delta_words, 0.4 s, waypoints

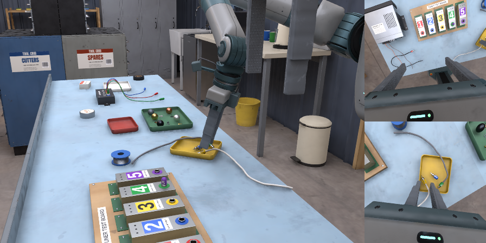R 69 369 896, -24 97 10, 38 0 92, 30. L 128 100 496, 0 100 0, -18 0 98, 128. Camera 417, 0 33 94, 100 0 0

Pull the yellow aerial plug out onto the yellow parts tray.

R right 2 up 73 tipnear 2 tipright 4 open 42 L right 0 tipaway 0
